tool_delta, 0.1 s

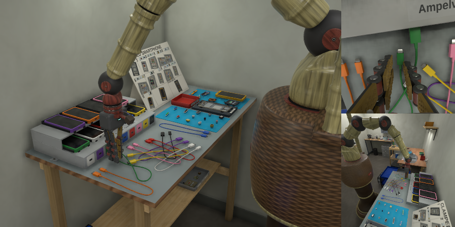R -193 632 1055, 1 100 0, 59 -1 81, 18. Base. Camera 662, 0 40 91, 100 -1 0

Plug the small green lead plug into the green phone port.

R499505498500500500499 B500500500
